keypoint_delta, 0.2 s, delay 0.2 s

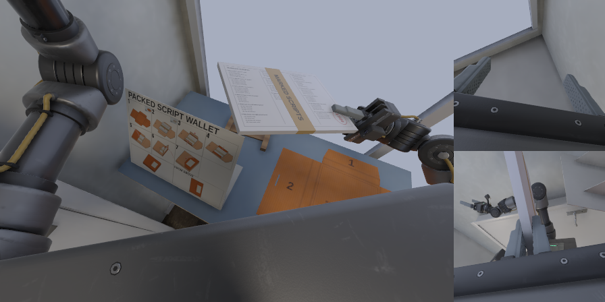R 264 307 292, -96 -24 14, -25 97 -5, 11. L -182 -266 348, 13 -82 55, -97 -22 -10, 110. Base. Camera 625, 0 86 51, 100 0 0

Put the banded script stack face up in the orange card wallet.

R501501499500505500504484501 L503499500 B460500499
